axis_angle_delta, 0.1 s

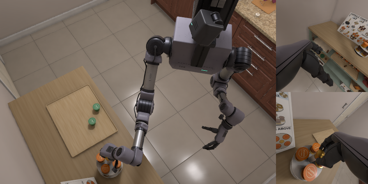R 574 -386 194, 0 0 -100, -32 -95 0, 28, tips 16 25 124, 22 69 126, 5 67 125, -12 43 56, -28 40 51. L 357 142 208, -2 -72 -69, -95 -20 23, 96, tips 15 12 123, 26 -105 124, 5 -106 125, -16 -106 122, -40 -102 103. Base. Camera 928 -177 1614, -49 -7 -87, -18 98 2

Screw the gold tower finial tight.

right position: 0.0 -0.1 -0.1; rotation: 0.00 -0.01 1.00 27.2; gripper: 3.0; thumb: 0.0 -0.2 0.0; index: 0.0 0.2 0.0; middle: 0.0 0.2 0.0; ring: 0.0 0.0 0.0; little: 0.0 -0.1 0.0
left position: 0.0 0.0 0.0; rotation: -0.34 -0.88 0.33 0.1
base: 0.0 0.0 0.0
